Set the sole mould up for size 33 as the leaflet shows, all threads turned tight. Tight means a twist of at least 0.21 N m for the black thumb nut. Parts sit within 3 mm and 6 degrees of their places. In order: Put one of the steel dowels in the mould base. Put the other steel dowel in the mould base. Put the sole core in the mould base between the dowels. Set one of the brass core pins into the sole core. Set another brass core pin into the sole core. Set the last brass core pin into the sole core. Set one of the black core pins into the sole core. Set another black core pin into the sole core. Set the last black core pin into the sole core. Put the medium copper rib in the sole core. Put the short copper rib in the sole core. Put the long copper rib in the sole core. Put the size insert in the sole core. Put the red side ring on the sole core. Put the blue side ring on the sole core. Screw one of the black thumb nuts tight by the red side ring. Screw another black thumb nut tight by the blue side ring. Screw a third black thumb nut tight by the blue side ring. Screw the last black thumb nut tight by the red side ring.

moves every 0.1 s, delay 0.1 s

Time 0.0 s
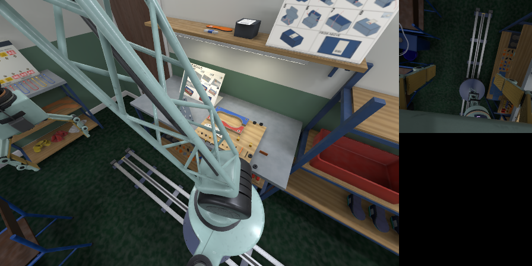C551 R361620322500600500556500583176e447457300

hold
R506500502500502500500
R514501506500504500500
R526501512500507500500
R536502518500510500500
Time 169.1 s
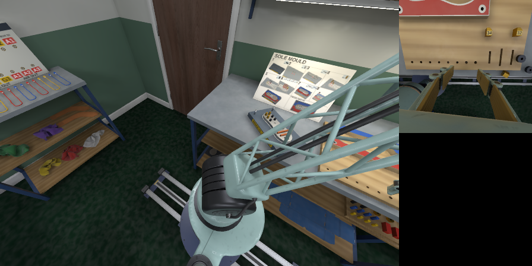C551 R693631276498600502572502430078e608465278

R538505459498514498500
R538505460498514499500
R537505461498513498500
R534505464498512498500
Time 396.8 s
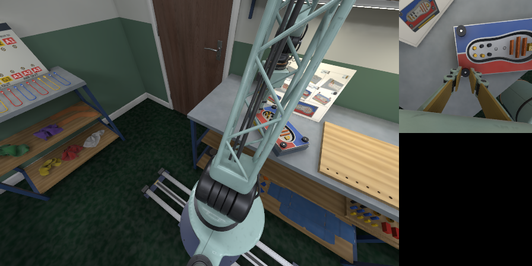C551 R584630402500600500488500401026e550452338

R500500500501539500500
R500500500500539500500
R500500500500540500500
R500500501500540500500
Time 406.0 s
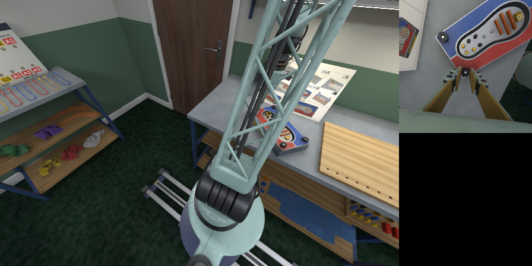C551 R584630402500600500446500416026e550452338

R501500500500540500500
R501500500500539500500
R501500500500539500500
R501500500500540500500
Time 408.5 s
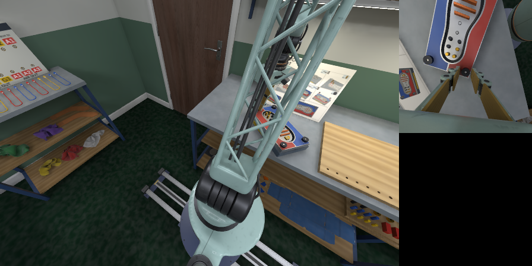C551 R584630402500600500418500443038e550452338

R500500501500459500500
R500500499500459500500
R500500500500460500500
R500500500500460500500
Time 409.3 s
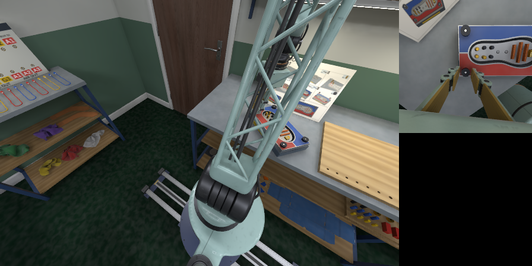C551 R584630402500600500528500404038e550452338

R500500500500459500500
R500500500500459500500
R500500500500460500500
R500500500500460500500
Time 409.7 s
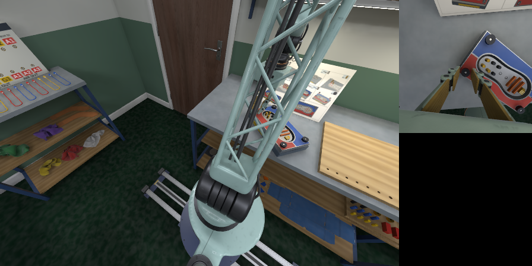C551 R584630402500600500579500438038e550452338

R500500500500460500500
R500500500500460500500
R500500500500460500500
R500500500500459500500
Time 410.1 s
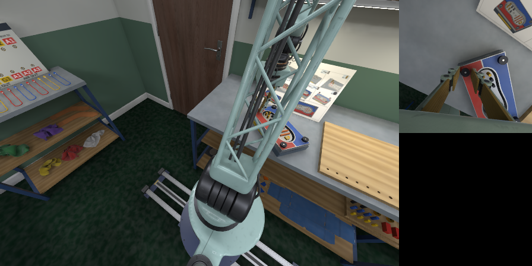C551 R584630402500600500600500495038e550452338

R500500500500459500500
R500500500500460500500
R500500500500460500500
R500500500500460500500
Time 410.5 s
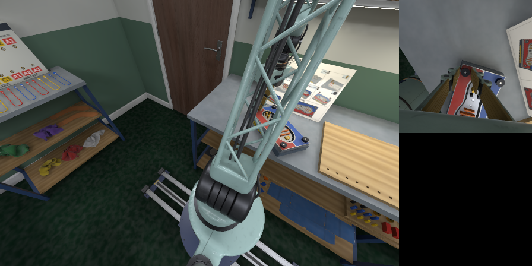C551 R584630402500600499584500555038e550452338

R500500500500460500500
R500500500500460500500
R500500500500460500500
R500500500501460500500
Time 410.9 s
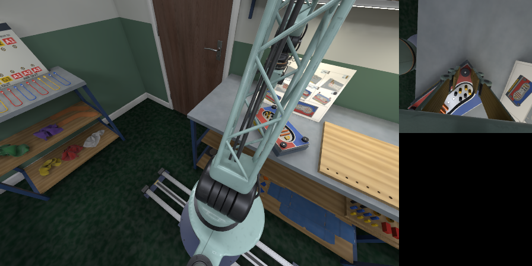C551 R584630402500600499536501593038e550452338

R500500500501460500500
R500500499500459500500
R500500500500459500500
R500500500500460500500
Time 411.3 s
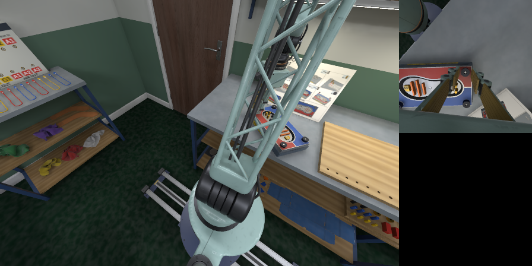C551 R584630402500600500475500597038e550452338

R500500500500460500500
R500500500500466500500
R500500500500482500500
hold
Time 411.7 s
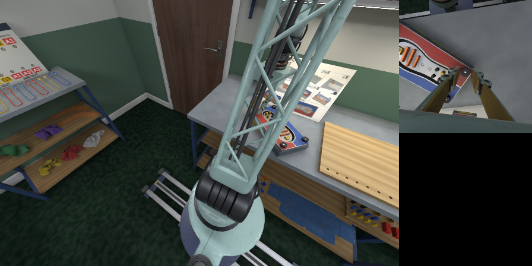C551 R584630402500600500429500570038e550452338

hold
hold
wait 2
R500501500
hold
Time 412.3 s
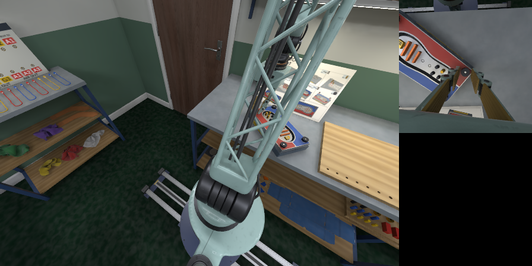C551 R584630402500600500428500570038e550452338

hold
hold
R501500500500506500462
R500500500500512500500
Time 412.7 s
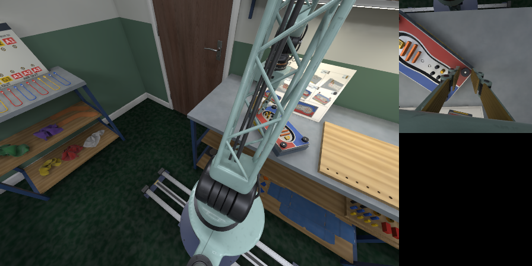C551 R584630402500600500429500570038e550452338

R500500500500518500500
R500500500500524500500
R500500500500532500500
R500500500500537500500
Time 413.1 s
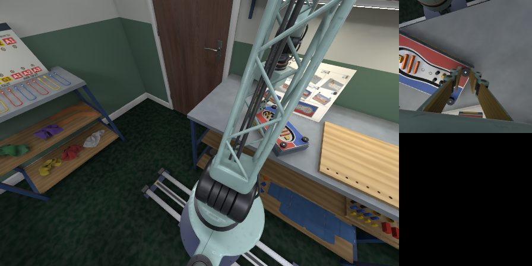C551 R584630402500600500461500592026e550452338

R500500500500539500500
R500500500500540500500
R500500500500540500500
R500500500500540500500
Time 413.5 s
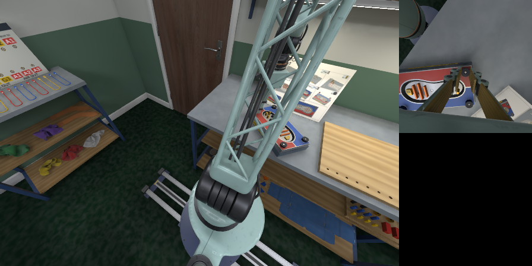C551 R584630402500600500514500599026e550452338

R500500500500539500500
R500500501500539500500
R500500501500540500500
R500500501500540500500
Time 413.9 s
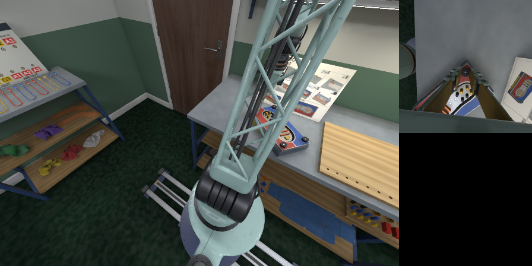C551 R584630402500600500568500574026e550452338

R500500501500540500500
R500500501500540500500
R500500501500539500500
R500500501500539500500
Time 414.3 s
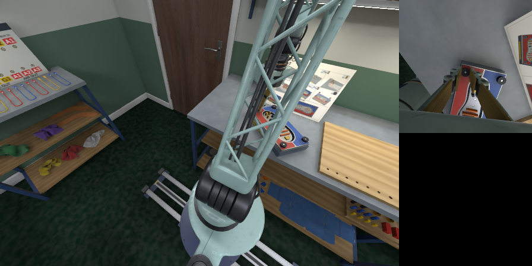C551 R584630402500600500598500521026e550452338

R500500501500540500500
R500500501500540500500
R500500501500539500500
R501500501500539500500
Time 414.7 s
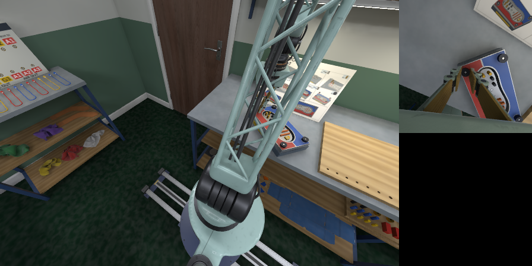C551 R584630402500600500592500461026e550452338

R501500501500540500500
R501500501500540500500
R501500501501539500500
R501500501501539500500
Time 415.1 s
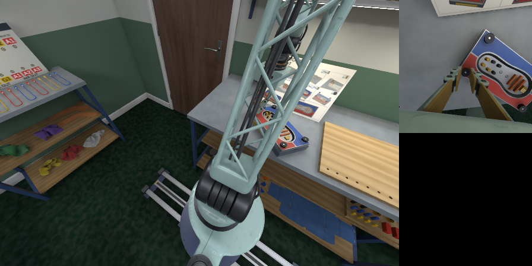C551 R584630402500600500554500416026e550452338

R501500501500540500500
R501500501500540500500
R501500500500540500500
R501500500500540500500
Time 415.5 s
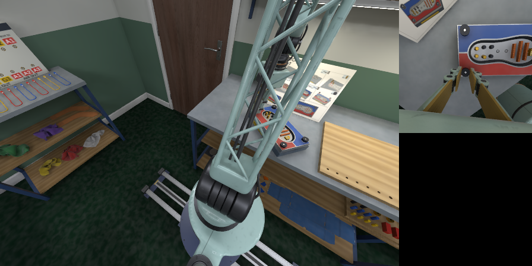C551 R584630402500600500496500400026e550452338

R501500500500539500500
R501500500500539500500
R501500500500540500500
R501500500500540500500
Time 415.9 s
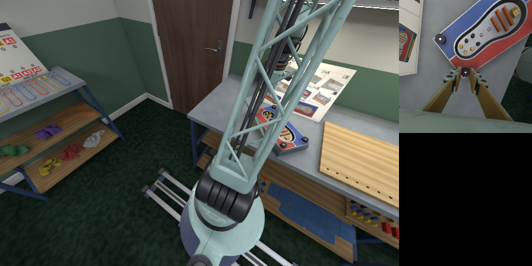C551 R584630402500600500439500420026e550452338

R501500500500540500500
R501500500500539499500
R500500500500539499500
R500500500500540500500
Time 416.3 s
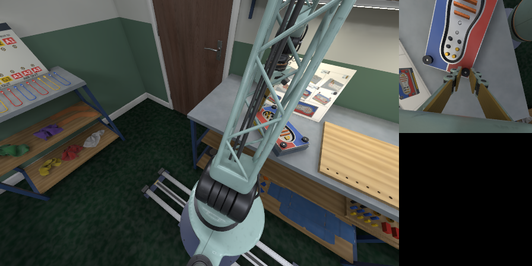C551 R584630402500600500405500469026e550452338

R501500500500540500500
R501500500500533500500
R500500500500518500500
hold
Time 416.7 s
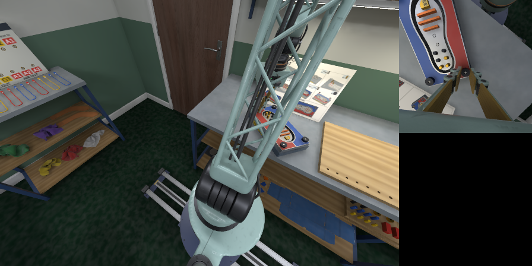C551 R584630402500600500402500522026e550452339

hold
R500500500500498500512
R500500500500495500500
R500500500500489500500
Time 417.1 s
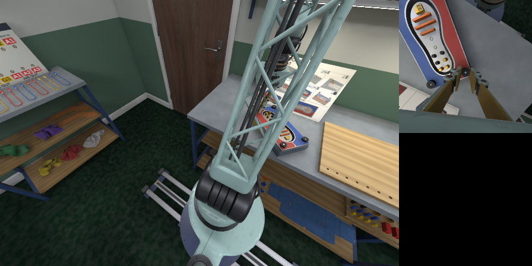C551 R584630402500600500402500521026e550452339

R500500500500481500500
R500500500500471500500
R500500500500463500500
R500500500500460500500
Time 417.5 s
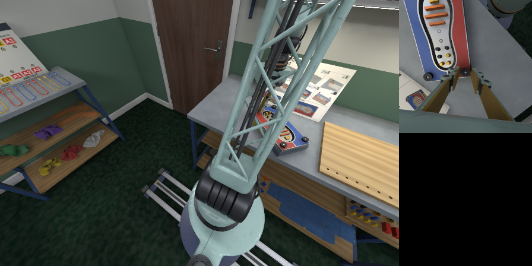C551 R584630402500600500401500486038e550452338

R500500500500460500500
R500500500500460500500
R500500500500460500500
R500500500500460500500
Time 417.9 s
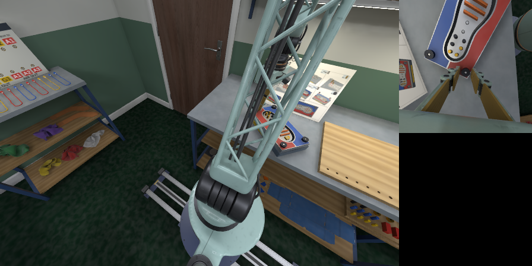C551 R584630402500600500428500431038e550452338

R500500500500460500500
R500500500500460500500
R500500500500460500500
R500500500500460500500
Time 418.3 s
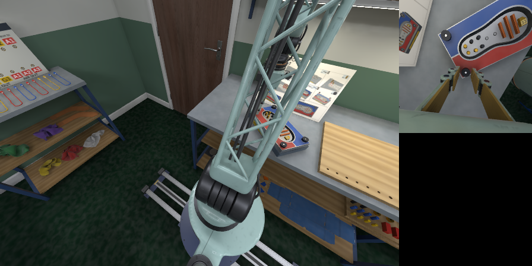C551 R584630402500600500481500402038e550452338

R500500500500460500500
R500500500500460500500
R500500500500460500500
R500500500500460500500
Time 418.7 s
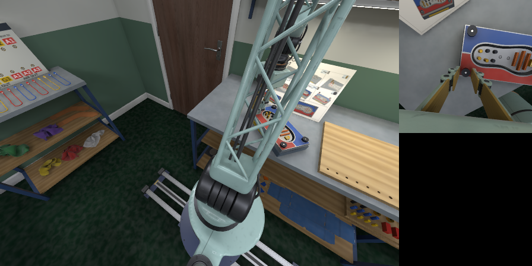C551 R584630402500600500542500409038e550452338

R500500500500460500500
R500500500500460500500
R500500500500460500500
R500500500500460500500
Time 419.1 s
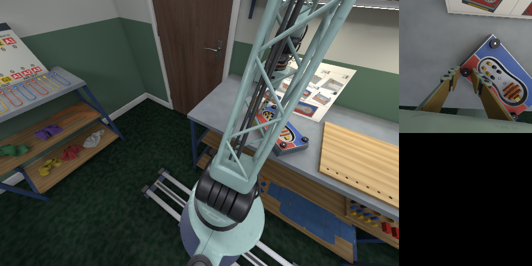C551 R584630402500600500587500450038e550452338

R500500500500460500500
R501500500500460500500
R501500499500460500500
R500500499500459499500
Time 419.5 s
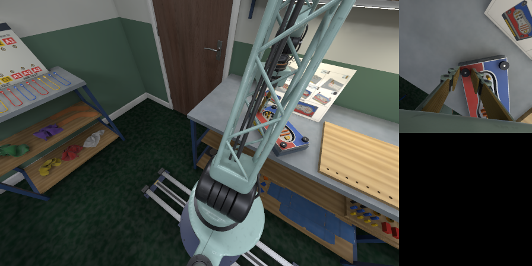C551 R584630402499600500600501509038e550452338

R499500500500460499500
R499500501500460500500
R500500500500460500500
R500500500500460500500
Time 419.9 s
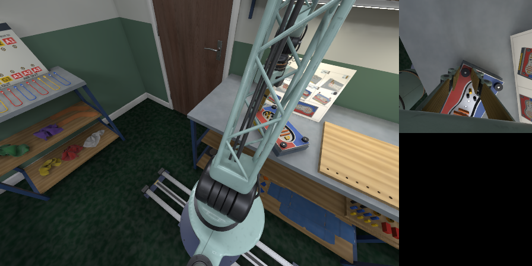C551 R584630402500600500575500566038e550452338

R500500500500460500500
R501500500500460500500
R500500500500460500500
R500500500500460500500
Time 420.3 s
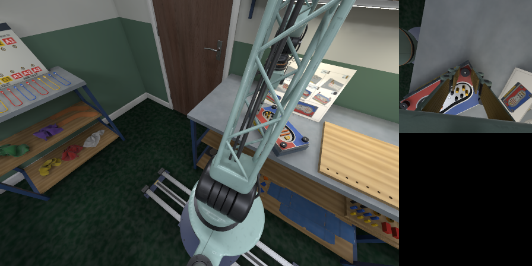C551 R584630402500600500523500597038e550452338

R500500500500469500500
R500500500500486500500
R500500500
hold
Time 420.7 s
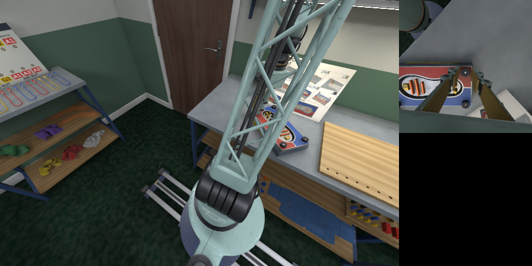C551 R584630402500600500487500599038e550452339

hold
R500500500500506500462
R500500500500512500500
R500500500500518500500
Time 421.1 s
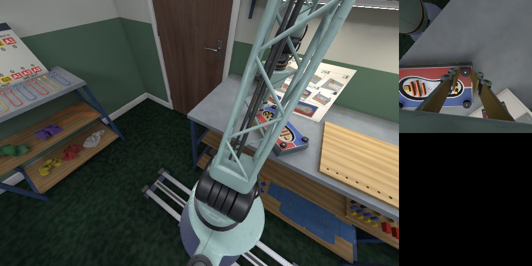C551 R584630402500600500497500600028e550452338

R500500500500524500500
R500500500500532500500
R500500500500537500500
R500500500500539500500
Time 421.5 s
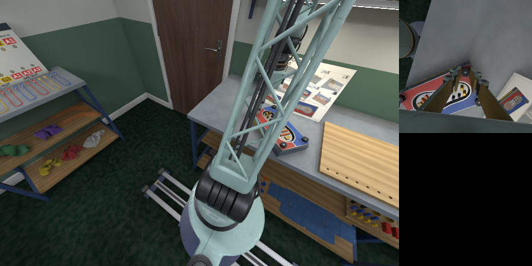C551 R584630402500600500548500588027e550452338

R500500500500539500500
R500500501500530500500
R500500501500520500500
R500500501500514500500
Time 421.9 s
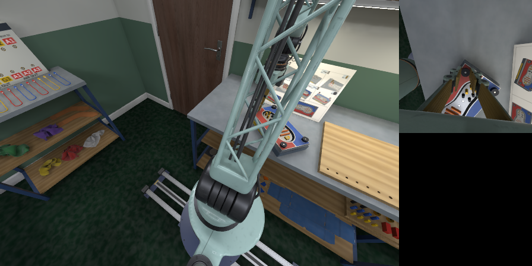C551 R584630402500600500578500563027e550452339

R500500500500513500500
R500500500500513500500
R500500501500513500500
R500500501500520500500
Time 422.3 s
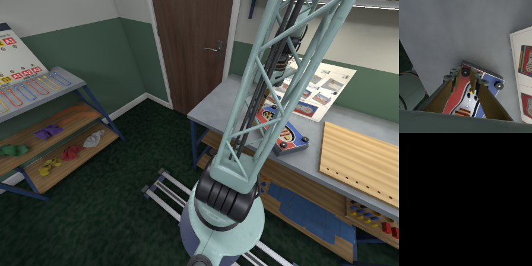C551 R584630402500600500589500546027e550452339

R500500501500531500500
R500500500500537500500
R500500501500539500500
R500500501500540500500
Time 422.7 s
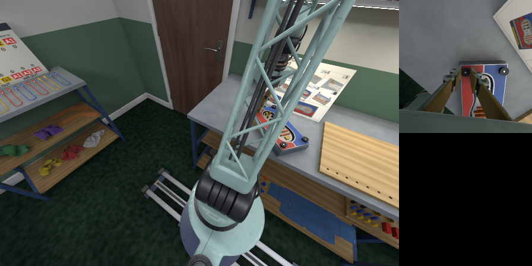C551 R584630402500600499600500494027e550452339

R500500501500539500500
R500500500501539500500
R500500500501539500500
R500500500500539500500
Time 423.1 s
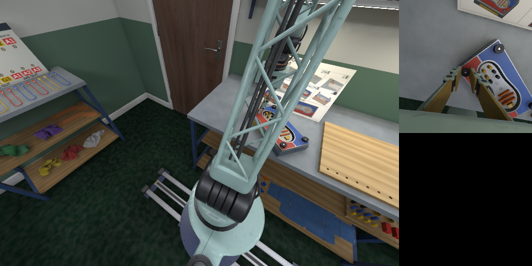C551 R584630402500600500579500439027e550452338

R500500501500539500500
R500500501500539500500
R500500500500540500500
R501500500500538500500
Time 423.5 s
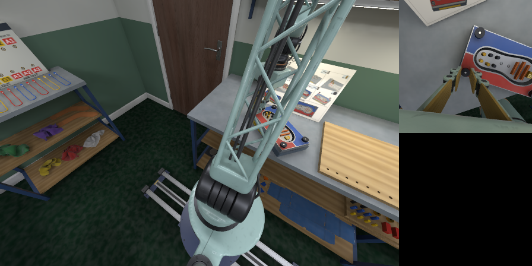C551 R584630402500600500530500405027e550452338

R501500500500528500500
R500500500500518500500
R500500500500514500500
R500500500500513500500
